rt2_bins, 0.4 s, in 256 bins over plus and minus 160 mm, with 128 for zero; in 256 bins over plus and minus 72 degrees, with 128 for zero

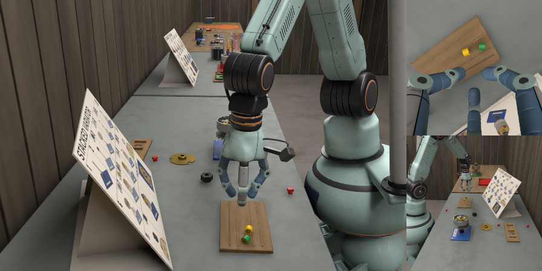R 260 324 111, 2 0 -100, 89 45 1, 28, tips 0 -22 146, 19 11 146, -19 11 146. Base. Camera 306 1012 512, 5 -93 -37, -100 -5 0

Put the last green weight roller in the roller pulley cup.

0 126 142 105 128 129 131 205 128 128 128 128 128 128 128 128 128 128 128 128
